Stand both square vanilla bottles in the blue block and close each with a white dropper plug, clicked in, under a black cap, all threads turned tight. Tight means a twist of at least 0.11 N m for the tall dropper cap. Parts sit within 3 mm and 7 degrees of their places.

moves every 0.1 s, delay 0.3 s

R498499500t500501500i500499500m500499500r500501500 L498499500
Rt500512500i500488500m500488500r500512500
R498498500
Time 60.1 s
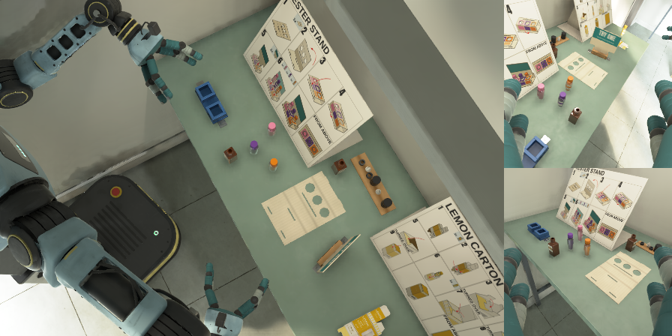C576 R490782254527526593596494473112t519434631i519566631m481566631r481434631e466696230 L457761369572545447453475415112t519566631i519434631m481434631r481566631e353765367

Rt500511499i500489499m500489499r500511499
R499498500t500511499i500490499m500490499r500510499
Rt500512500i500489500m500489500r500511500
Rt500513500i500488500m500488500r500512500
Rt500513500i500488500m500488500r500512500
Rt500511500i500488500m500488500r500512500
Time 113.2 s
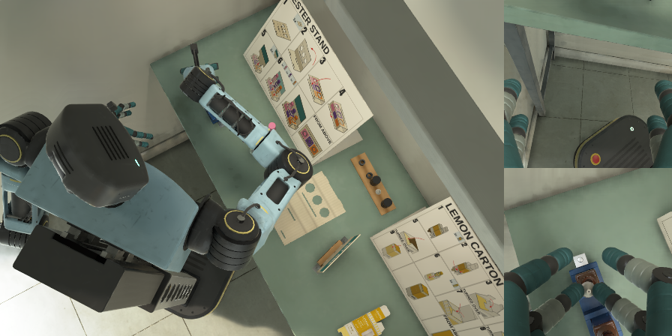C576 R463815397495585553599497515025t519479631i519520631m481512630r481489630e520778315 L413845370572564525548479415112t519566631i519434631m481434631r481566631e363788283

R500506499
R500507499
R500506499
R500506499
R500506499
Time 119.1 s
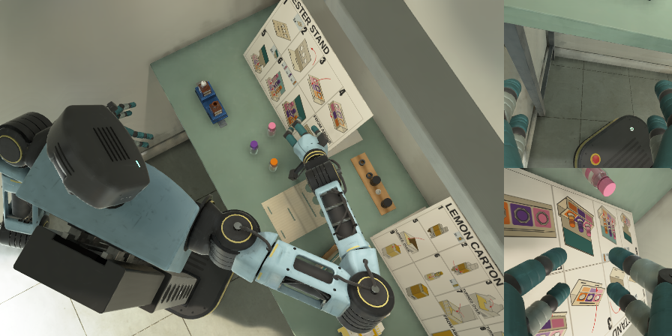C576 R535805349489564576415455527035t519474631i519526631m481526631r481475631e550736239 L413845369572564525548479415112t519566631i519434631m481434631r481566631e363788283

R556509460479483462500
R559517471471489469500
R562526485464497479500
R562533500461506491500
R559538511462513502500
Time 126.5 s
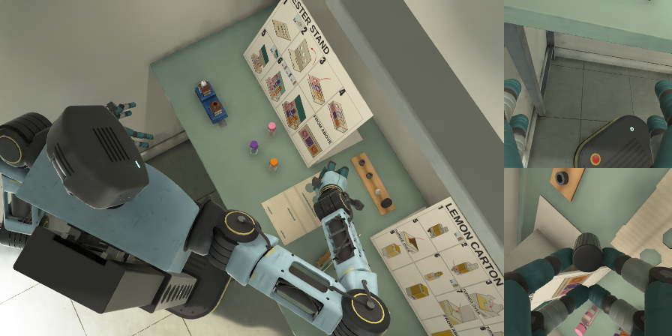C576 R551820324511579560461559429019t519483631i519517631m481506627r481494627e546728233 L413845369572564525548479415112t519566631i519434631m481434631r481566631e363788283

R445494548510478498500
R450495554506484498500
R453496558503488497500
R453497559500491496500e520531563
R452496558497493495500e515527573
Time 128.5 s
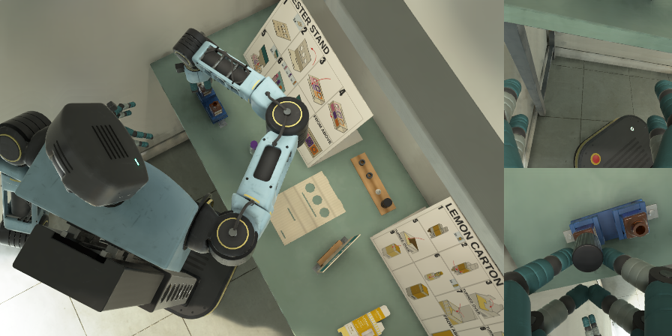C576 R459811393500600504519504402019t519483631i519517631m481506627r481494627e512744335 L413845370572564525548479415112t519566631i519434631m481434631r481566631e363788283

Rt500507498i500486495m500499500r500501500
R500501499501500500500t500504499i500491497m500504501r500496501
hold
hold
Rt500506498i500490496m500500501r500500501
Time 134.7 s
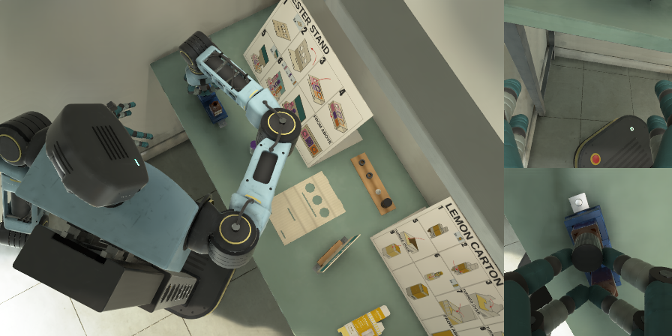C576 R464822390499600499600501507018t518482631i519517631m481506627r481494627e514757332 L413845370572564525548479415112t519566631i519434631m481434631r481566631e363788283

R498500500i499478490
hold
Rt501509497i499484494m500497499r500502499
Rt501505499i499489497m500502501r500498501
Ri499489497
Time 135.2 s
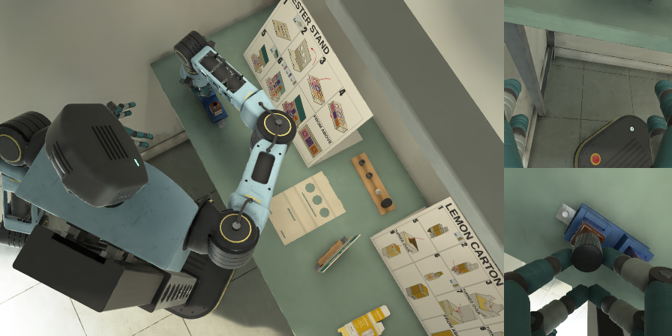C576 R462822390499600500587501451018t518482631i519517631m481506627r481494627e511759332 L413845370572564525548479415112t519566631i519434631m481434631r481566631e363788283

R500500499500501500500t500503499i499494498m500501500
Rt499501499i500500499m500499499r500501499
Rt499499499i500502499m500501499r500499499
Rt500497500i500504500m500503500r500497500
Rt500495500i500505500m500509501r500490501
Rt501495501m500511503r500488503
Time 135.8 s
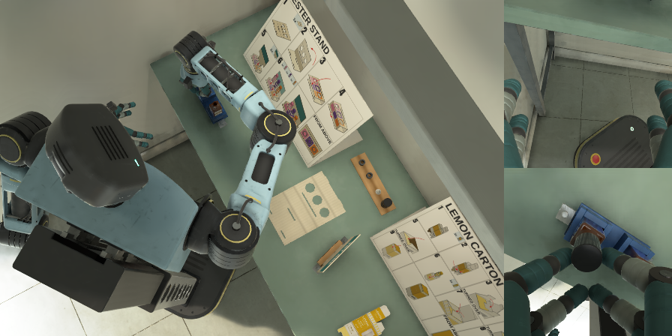C576 R462822390499600500586501450021t518481631i519518631m481508628r481493627e511760332 L413845370572564525548479415112t519566631i519434631m481434631r481566631e363788283

Rt500498500i500502500m500511503r500489503
Rr500493502
R502499498501492500500t500501500m500505501r500495501
R504499498500479500500r500497501
R507499498500462500500e505493501
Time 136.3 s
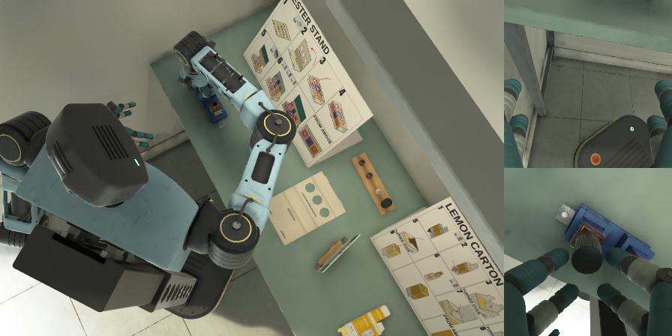C576 R462822390499600500586501450031t518476631i519523631m481519630r481481630e511760332 L413845370572564525548479415112t519566631i519434631m481434631r481566631e363788283

R509499498500446500500e507491501
R511499499500435500500e507490501
R511499500500429500500e505491502
R511499502500426500500e503493502
R510499504499426500500e501492502
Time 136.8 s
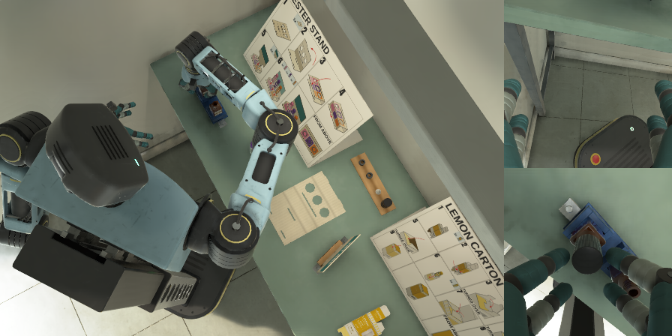C576 R463822390499600499598501482030t518477631i519523631m481523631r481477631e512758332 L413845370572564525548479415112t519566631i519434631m481434631r481566631e363788283

R509500507499425500500e498492503
R507499509500426500500e496492504
R505499510500425500500e494493504
R503499510500426500500e492493505
R501499510500425500500
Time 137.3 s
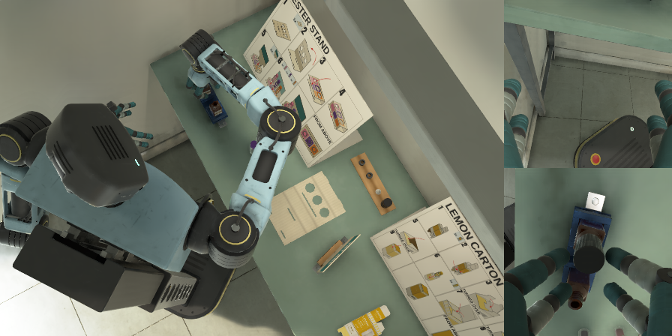C576 R468822392500600499559501580030t518477631i519523631m481523631r481477631e513754333 L413845370572564525548479415112t519566631i519434631m481434631r481566631e363788283

R498499510500426500500
R495499510500425500500
R494499509500426500500
R492499507500425500500e487496505
R491499505500426500500e488494505
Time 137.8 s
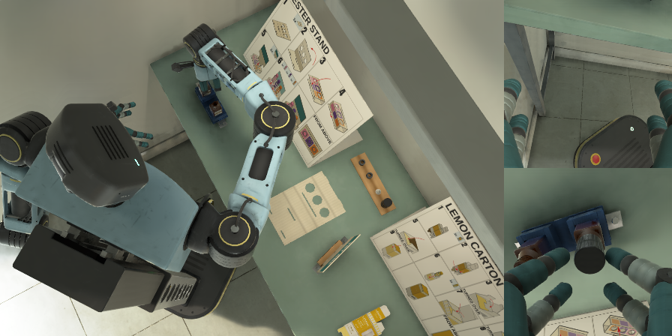C576 R468822396501600500470501596030t518477631i519523631m481523631r481477631e511752334 L413845370572564525548479415112t519566631i519434631m481434631r481566631e363788283

R489499502500425499500
R489500500500426500500
R489500497500426500500
R489500495500426500500
R490499493500425500500e499497501
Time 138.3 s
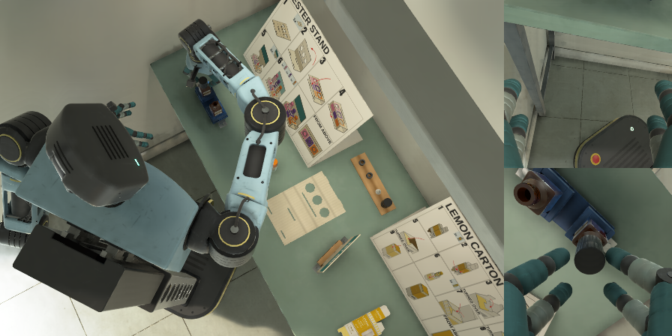C576 R465822399502600501401501512030t518477631i519523631m481523631r481477631e505751336 L413845370572564525548479415112t519566631i519434631m481434631r481566631e363788283

R492499491500425500500e501495502
R494499490500425500500
R496500489500426500500
R497500488500431500500
R499500489500440500500
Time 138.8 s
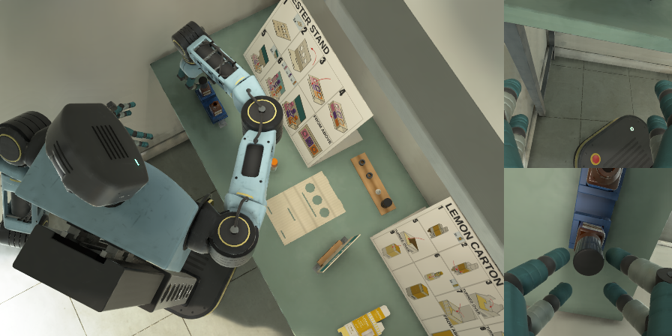C576 R461822398500600502431501427030t518477631i519523631m481523631r481477631e505750336 L413845370572564525548479415112t519566631i519434631m481434631r481566631e363788283

R500499491500455500500
R501499495500473500500
hold
hold
hold
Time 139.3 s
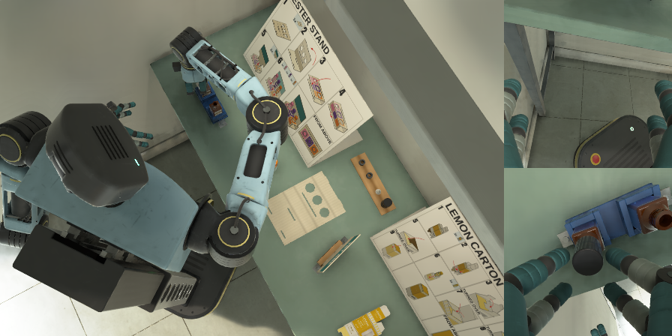C576 R459822394499600502519502402030t518477631i519523631m481523631r481477631e508750336 L413845370572564525548479415112t519566631i519434631m481434631r481566631e363788283

hold
Rt500505500i500496500m500496500r500505500
hold
Rt500505500i500496500r500505500
Rt500504500i500496500m500496500r500505500
Rt500501500i500500501m500499500r500501500
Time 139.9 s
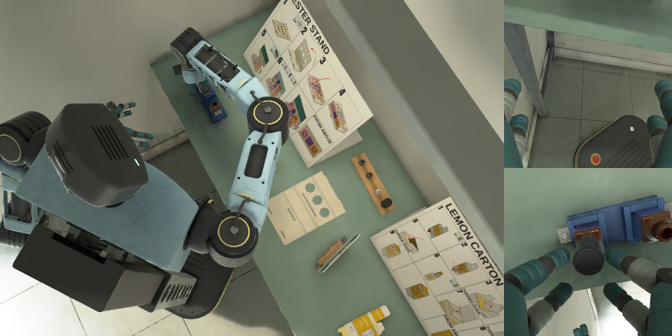C576 R459822394499600501526502403026t518479631i519521631m481521631r481479631e508750336 L413845370572564525548479415112t519566631i519434631m481434631r481566631e363788283

Rt500511495i500483493m500484494r500517493
Rt500522489i500467483m500470484r500531483
Rt500525487i500463478m500467480r500533479
R500499499500503500500t500521490i500466481m500480488r500520487
R500499501500514500500i500467482m500481489r500518489
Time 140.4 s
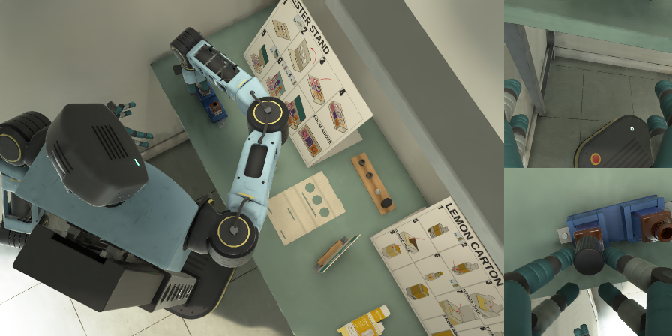C576 R459822394499600501526502403020t518483631i519519631m481515630r481486630e508750336 L413845370572564525548479415112t519566631i519434631m481434631r481566631e363788283

R500499503500529500500t500519492i500469484m500483491r500517490e495497502
R501499506500547500500t500518492i500470485m500484491r500515491
R502499509500561499500t500517493i500471486m500485492r500515492
R504499510501569499500i500472487m500486493r500514493
R505499509501573499500t500516494i500473487m500487493r500513493
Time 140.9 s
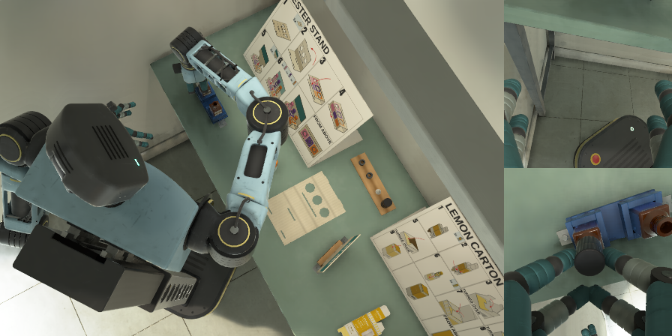C576 R459822394499600501507501400018t518484630i519518631m481506626r481495626e507750336 L413845370572564525548479415112t519566631i519434631m481434631r481566631e363788283

R507499507501574499500i500474488m500488494r500512493e495501500
R510500506501574500500t500515494i500475489r500511494e497500501
R511500504501574500500t500514495i500476490m500490495
R512500502501574500500i500477490r500509495
R512500499501575499500t501513495m500491495
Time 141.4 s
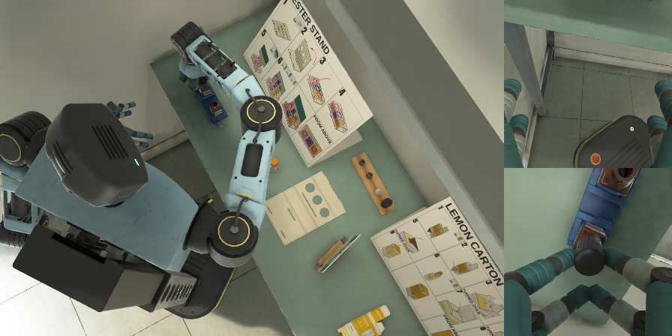C576 R461822398501600501429502430018t518484630i519518631m481506627r481495627e504751337 L413845370572564525548479415112t519566631i519434631m481434631r481566631e363788283

R513500497500575499500i500478491m500492496r500508496e507503497
R512499495500575500500t500512496i500479492m500493497r500507497e509501498
R511499493500574500500i500480492e511501497
R509499490500574499500e511502497
R507500489500575499500t500512496i500481492m500494497r500506497e512503495
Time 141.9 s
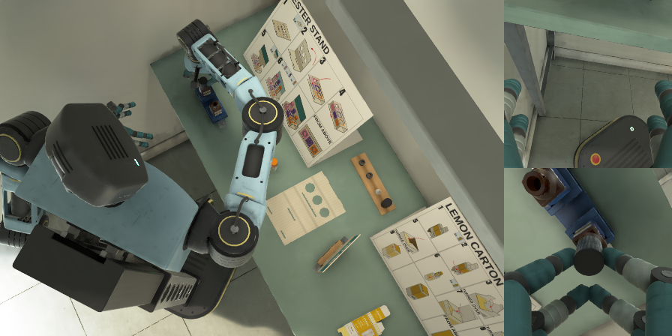C576 R466822399502600500407502536018t519484630i519518631m481506627r481495627e506752336 L413845370572564525548479415112t519566631i519434631m481434631r481566631e363788283

R504500487500575499500t500511496i500482493m500495498r500505498e512504495
R502500487501575500500t500510496i500483493m500496498r500504498e512505496
R500500487501574500500t500510497i500484494m500497499r500503498e512504495
R498500487500574500500t500509497
R495500488500575500500m500497499r500503499
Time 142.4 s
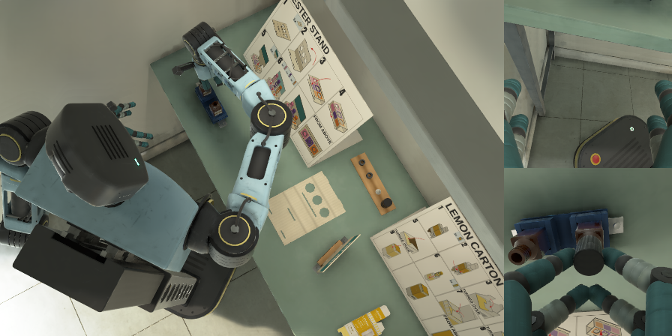C576 R469822396502600498473502596019t518484631i519518631m481507627r481495627e510752334 L413845370572564525548479415112t519566631i519434631m481434631r481566631e363787283

R493500489500575500500i500485495
R491500491500575499500
R490500493500575499500e498507498
R489500496500575500500e496506499
R489500498501573500500t501508497i499486495m500498499r500502499e495506500
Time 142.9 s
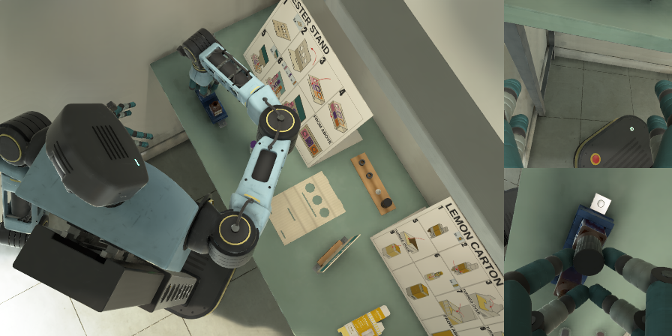C576 R467822391499600498577502564019t518483631i519518631m481507628r481494628e514756332 L413845370572564525548479415112t519566631i519434631m481434631r481566631e363788283

R490500500501565500500m500499499e494506500
R492500500500554500500i499487495r500501499
R495499500500536500500i499486495m500498499r500502499
Rt500509497i499484494m500496498r500504498
Rt500511497i499482493m500494498r500505498
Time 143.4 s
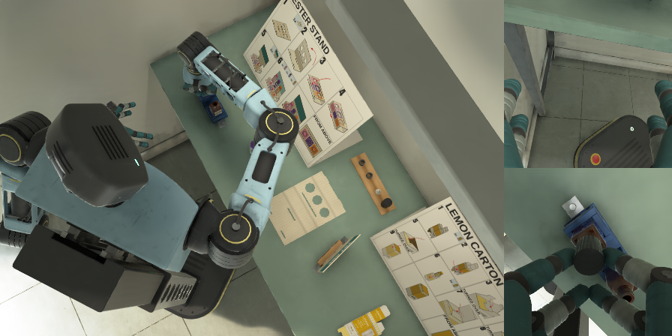C576 R462823390498600500596502471019t519483631i519519631m481508628r481494628e512758332 L413845370572564525548479415112t519566631i519434631m481434631r481566631e363788283

Rt500511496m500494497r500506497
hold
Rt500510496i500483493m500496498r500504498
Rt500505498i500491497m500498499r500502499
Rt500500501i500499500m500500501r500500501
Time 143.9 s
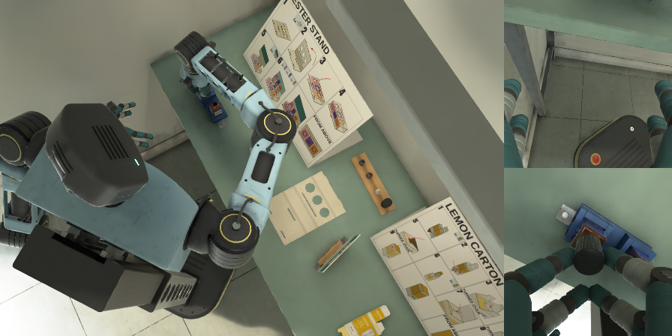C576 R461822391498600500586502449020t519483631i519519631m481508628r481494628e511759332 L413845370572564525548479415112t519566631i519434631m481434631r481566631e363788283

Rt500498500i500502500m500502500r500498500
Rt500496500i500504500m500504500r500496500
Rt500494500i500506500m500509501r500489501
Rt500495500m500511502r500488502
Rt500498500i500501500m500510503r500489503
R500500499m500507502r500492502
R501500499500493500500m500505502
R503500498500479500500m500503501
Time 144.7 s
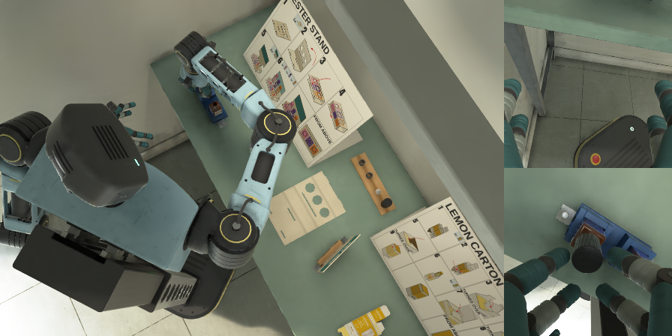C576 R461822391498600500586502449032t519476631i519525631m481518629r481482630e511759332 L413845370572564525548479415112t519566631i519434631m481434631r481566631e363788283

R506499498500461500500
R509499498500445500500
R511499499500434500500e506491501
R512500500500428500500e505490502
R511499502500425500500e503490503
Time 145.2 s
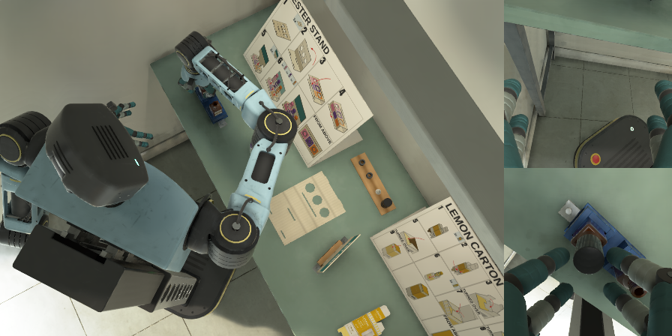C576 R463822390499600499598501482031t519477631i519524631m481523631r481478631e512758332 L413845370572564525548479415112t519566631i519434631m481434631r481566631e363788283

R510500504499425500500e500491503
R509499507499425500500e496493504
R507499508499425500500e495493503
R505499510500424500500e493494504
R503499510500424500500e492494504
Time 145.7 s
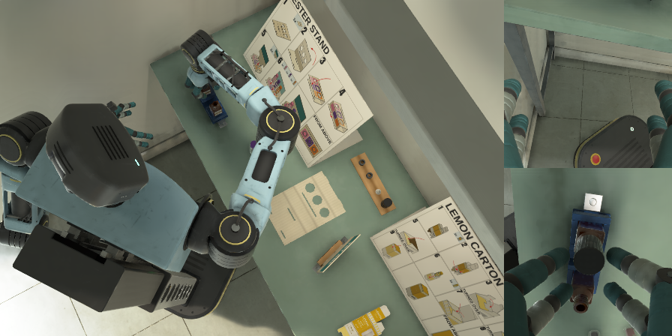C576 R467823391500600498574501567031t519477631i519524631m481523631r481478631e513755332 L413845370572564525548479415112t519566631i519434631m481434631r481566631e363788283

R501499510500429500500e490495505
R499499509500438500500e490496504
R498499506500455500500e492497503
R499499503500473500500
hold
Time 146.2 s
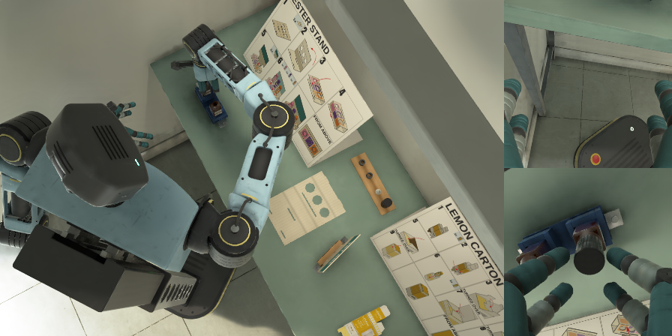C576 R468823396502600499472502596031t519477631i519524631m481523631r481478631e510752335 L413845370572564525548479415112t519566631i519434631m481434631r481566631e363788283

hold
hold
hold
Rt500506500i500494500m500494500r500505501
Rt500512500i500488500m500488500r500511501
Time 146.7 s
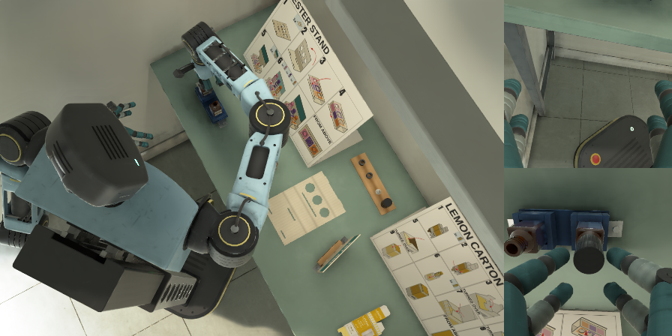C576 R468822397502600499451502587031t519477631i519524631m481523631r481478631e509752335 L413845370572564525548479415112t519566631i519434631m481434631r481566631e363787283

Rt500511500i500488500r500511500
Rt500508497i500487495m500488495r500512495
Rt500519490i500469483m500475485r500525485
Rt500528483i500457470m500466474r500534474
R500500498500502500500t500528483i500458470
R501499496500515500500t499531482i500455468m500470477r500530477
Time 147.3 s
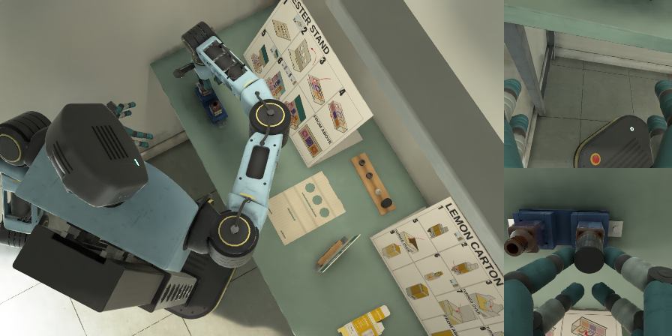C576 R468822397502600499451502587018t519484631i519518631m481506627r481494627e509752335 L413845370572564525548479415112t519566631i519434631m481434631r481566631e363787283

R502499494500531500500r500530477
R502499490500550500500t500530483m500470477
R501500488500563500500e509504496
R500500488500563500500e508503497
R499500490500555500500
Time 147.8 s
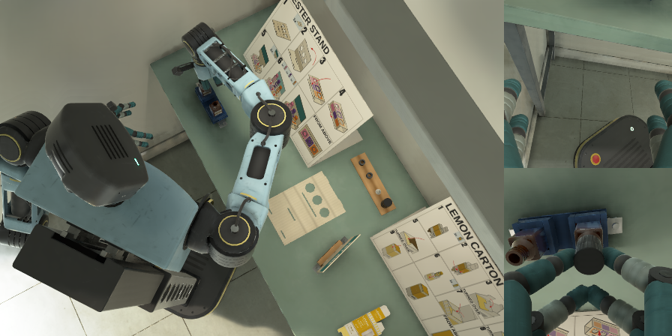C576 R468823396502600499476502597017t518485630i519518631m481504626r481495626e510753334 L413845370572564525548479415112t519566631i519434631m481434631r481566631e363787283

R499499493500537500500
R499499496500520500500
hold
hold
hold
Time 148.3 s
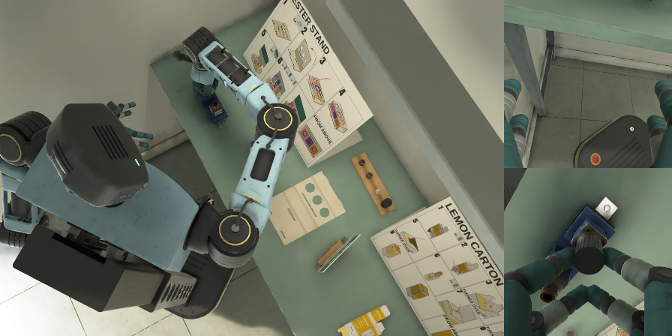C576 R468823393501600498542501591017t519485630i519518631m481504626r481495626e513754333 L413845370572564525548479415112t519566631i519434631m481434631r481566631e363788283

hold
R500499497500508500500
R499499495500516500500
R498499494500523500500
R498499494500526500500
R497500495500526500500
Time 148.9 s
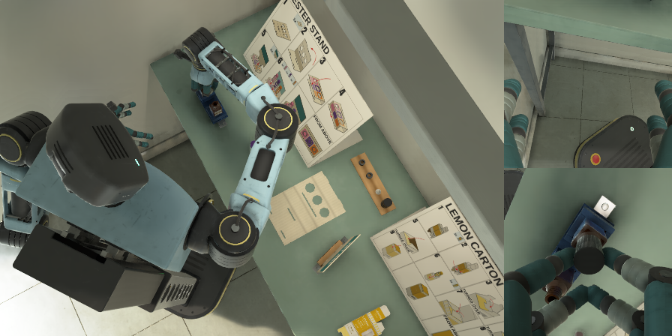C576 R468823392501600498550501587017t519485630i519518631m481504626r481495626e513754333 L413845370572564525548479415112t519566631i519434631m481434631r481566631e363788283

R497500495500526500500i500455467
R497500496500523500500
R497499496500521501500e501500500
R497499497500518501500
R497499497500518500500
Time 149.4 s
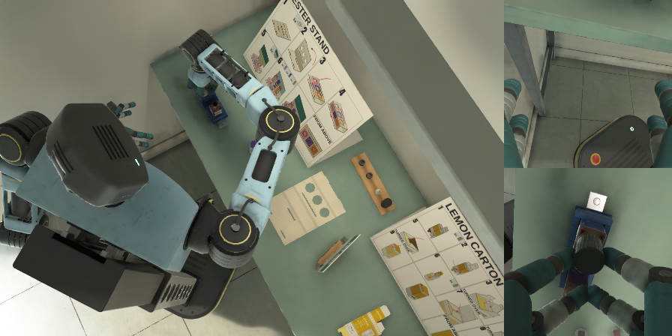C576 R467823391501600498577501564017t519485630i519518631m481504626r481495626e513756332 L413845370572564525548479415112t519566631i519434631m481434631r481566631e363788283

R497500497500517500500
R497500497500517500500
R497499497500517500500
R497499497500517500500
R497500497500517501500
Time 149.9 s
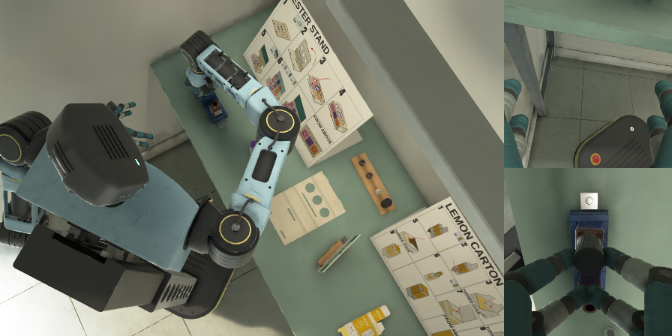C576 R466823390500600498590501545017t518485630i519518631m481504626r481495626e513756332 L413845370572564525548479415112t519566631i519434631m481434631r481566631e363788283

R497500497500517501500
R498500498500514501500
R498499498500511500500
R500499499500497500500
hold
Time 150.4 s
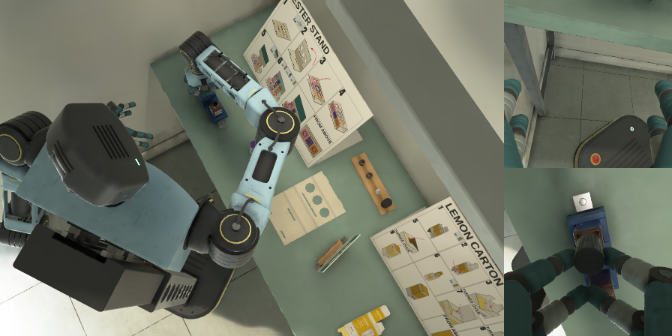C576 R465823390499600498597501523017t518485630i519518631m481504626r481495626e513757332 L413845370572564525548479415112t519566631i519434631m481434631r481566631e363788283

R501499499i499454466
hold
hold
Rt501519492i499469484m500480488r500520488
Rt500503499i500494498m500496498r500504498
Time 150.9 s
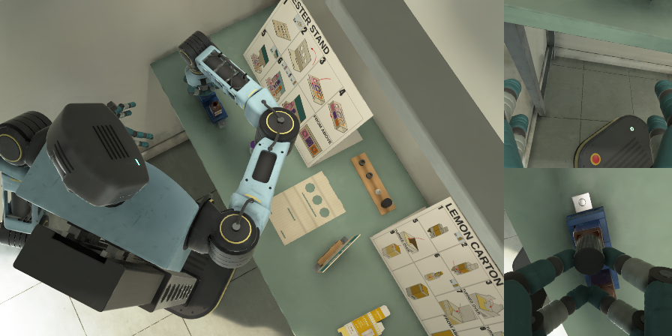C576 R465823390499600498597501524017t518485630i519518631m481504626r481495626e513757332 L413845370572564525548479415112t519566631i519434631m481434631r481566631e363788283

Rt500498500i500502500m500502500r500498500
Rt500496500i500503500m500503500r500497500
Rt500493500i500506500m500510501r500490501
Rt501492500i500506499m500513502r500488502
Rt501496500i500504499m500513503r500488503
Ri500501500m500510503r500491503
R500497499i500499500r500494502
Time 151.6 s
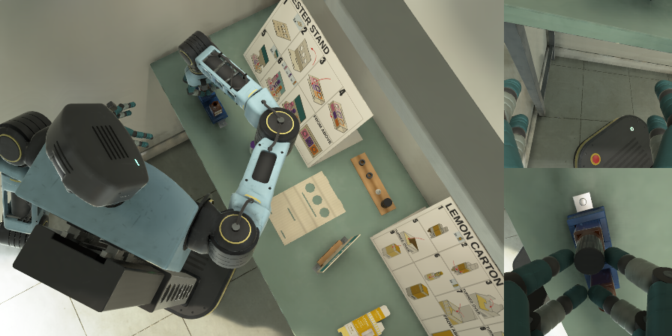C576 R465823390499600498597501524026t518480631i519522632m481509627r481490627e513757332 L413845370572564525548479415112t519566631i519434631m481434631r481566631e363788283

R500489499m500504501r500496501
R503480498502501500500
R511473495504505501500
R524472491509509501500
R540476486515516502500e555491473
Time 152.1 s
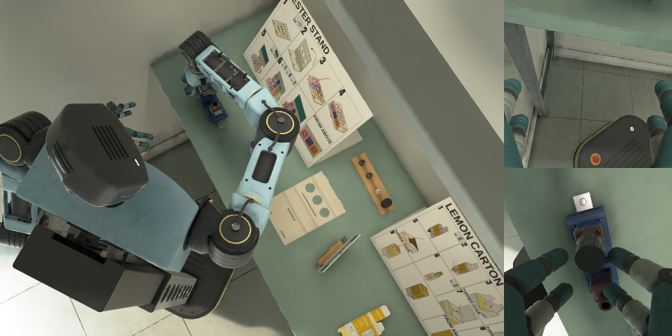C576 R465821390499600498597501524033t518475631i519525631m481523631r481477631e514756332 L413845370572564525548479415112t519566631i519434631m481434631r481566631e363788283

R553483481520521502500
R562490478523525501500
R565496475525526499500
R565499473526528497500
R564501471526529495500
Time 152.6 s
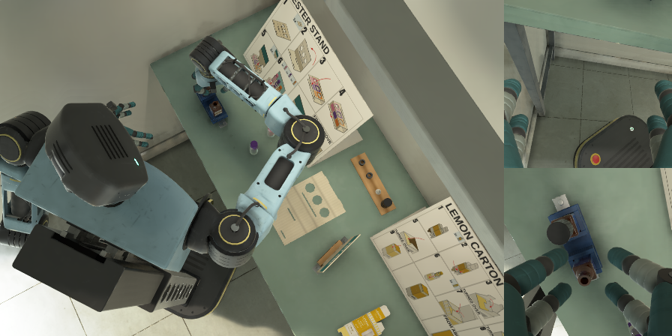C576 R477812386499599517600500506033t518475631i519525631m481524631r481476631e534753320 L413845370572564525548479415112t519566631i519434631m481434631r481566631e363788283

R563503468524530494500
R560504466522531493500e520525438
R557504462520532491500e505548433
R555505457517533490500e489563428
R553505452514535489500e476566428
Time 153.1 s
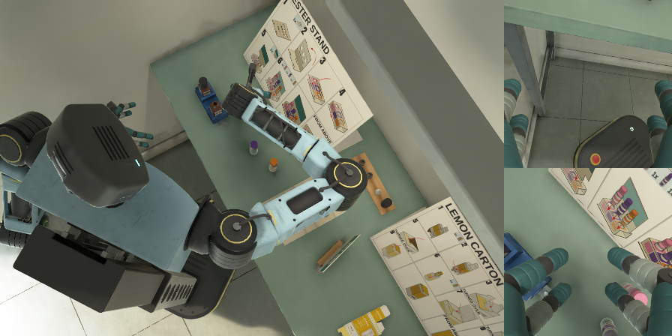C576 R504811375518587547594499466033t519476631i519525631m481524631r481476631e550757295 L413845369572564525548479415112t519566631i519434631m481434631r481566631e363788283

R551506448511537489500e466560431
R548506444508538490500e458553437
R545507441505538491500e453545442
R541508439503538492500e450538447
R541508438502537493500e449530452
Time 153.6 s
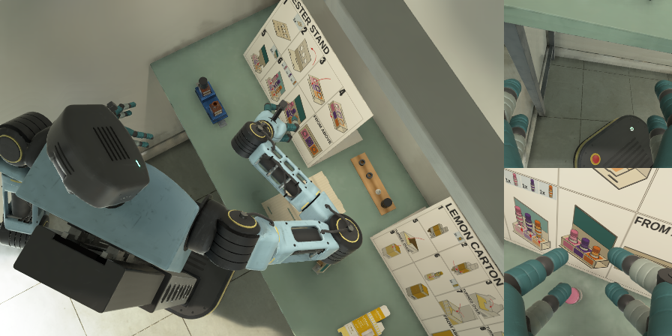C576 R525813357549572548570501428033t519476631i519525631m481524631r481476631e541780267 L413845369572564525548479415112t519566631i519434631m481434631r481566631e363788283

R542508439501536494500e451523458
R546508443500534494500e454517464
R551508449499530495500e455514472
R557508457499526496500e456513481
R562507466499520497500e459514491
